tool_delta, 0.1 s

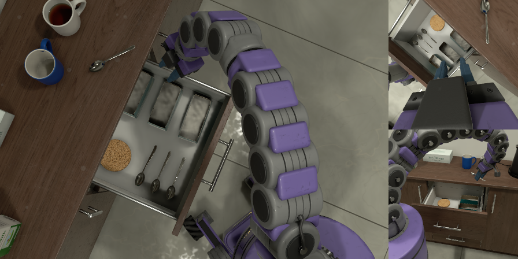R -62 1265 270, -38 90 -21, -48 0 88, 33. Base. Camera 1592, 0 100 9, 100 0 0

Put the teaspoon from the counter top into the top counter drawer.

R521535522499500500500 B500500500
